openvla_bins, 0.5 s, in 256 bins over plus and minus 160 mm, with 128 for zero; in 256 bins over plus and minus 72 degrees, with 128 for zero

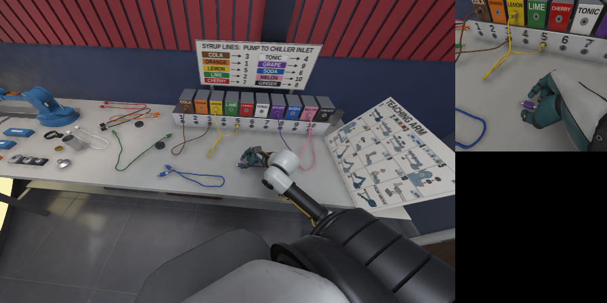R 69 49 684, -58 50 64, 6 -76 64, 16, tips 15 25 124, 16 68 126, 6 44 74, -10 40 66, -21 39 60. Base. Head -25 48. Camera 600, 1 -65 -76

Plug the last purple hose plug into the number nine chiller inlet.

128 133 147 128 128 128 42 128 128 128 128 128 128 128 128 128 128 128 128 128 128 128 128 128 128 128 128
